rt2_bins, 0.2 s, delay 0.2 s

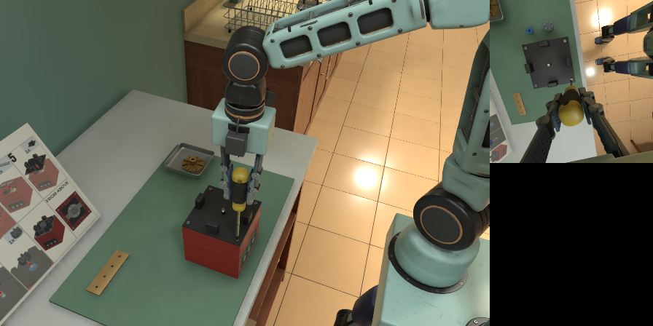R 405 66 299, 0 0 -100, -100 -10 0, 31. Base. Camera 223 575 855, 24 -70 -67, -93 -36 5

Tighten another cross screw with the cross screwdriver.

0 128 129 128 128 128 68 255 128 128 128
